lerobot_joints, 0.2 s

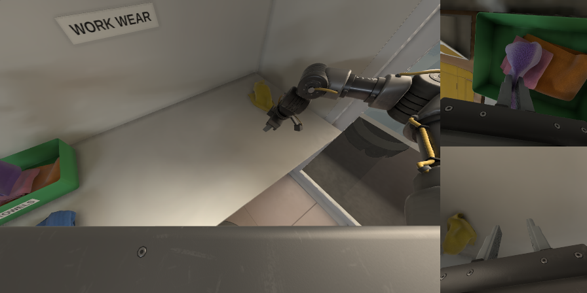R joints 89 37 -99 99 -65 -16 95, 596 -232 146, 32 12 -94, -79 59 -20, 46. L joints 116 80 -127 52 -76 -11 -90, 337 867 203, -5 38 -92, 47 -81 -36, 8. Torso joints 763. Base. Head 0 56. Camera 121 1 667, 56 0 -83, 0 -100 0
{"right_j1.pos": 88.7, "right_j2.pos": 37.2, "right_j3.pos": -99.1, "right_j4.pos": 99.5, "right_j5.pos": -65.0, "right_j6.pos": -15.9, "right_j7.pos": 94.7, "right_grip.pos": 42, "left_j1.pos": 115.8, "left_j2.pos": 79.9, "left_j3.pos": -126.9, "left_j4.pos": 52.2, "left_j5.pos": -75.7, "left_j6.pos": -10.9, "left_j7.pos": -90.1, "left_grip.pos": 8, "t1.pos": 763.3, "forward.pos": 0.0, "left.pos": 0.0, "turn_left.pos": 0.0, "pan.pos": -0.1, "tilt.pos": 56.0}

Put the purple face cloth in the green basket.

{"right_j1.pos": 88.7, "right_j2.pos": 37.3, "right_j3.pos": -99.1, "right_j4.pos": 99.4, "right_j5.pos": -65.0, "right_j6.pos": -15.9, "right_j7.pos": 94.6, "right_grip.pos": 42, "left_j1.pos": 111.7, "left_j2.pos": 78.1, "left_j3.pos": -127.6, "left_j4.pos": 52.8, "left_j5.pos": -74.2, "left_j6.pos": -10.2, "left_j7.pos": -86.8, "left_grip.pos": 4, "t1.pos": 763.3, "forward.pos": 0.0, "left.pos": 0.0, "turn_left.pos": 0.0, "pan.pos": 0.0, "tilt.pos": 55.9}
